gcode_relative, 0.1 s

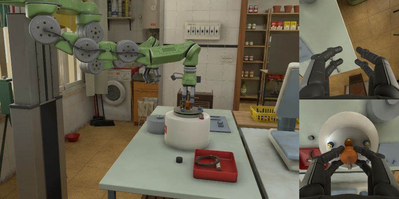R 625 123 207, -1 1 -100, -3 100 1, 21, tips 21 -18 145, 18 19 145, -18 17 145, -18 -18 145. L 335 593 230, 0 0 -100, -94 34 0, 33, tips 18 24 147, 18 -25 147, -18 -24 147, -18 24 146. Base. Camera 728 -1175 503, -22 95 -21, 97 23 1

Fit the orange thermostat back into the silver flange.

T1 G91 G1 X0.0 Y0.0 Z0.0 A0.0 B0.0 C0.0 S6.1
T2 G91 G1 X-0.3 Y-0.1 Z0.2 A0.0 B0.0 C0.0 S33.5
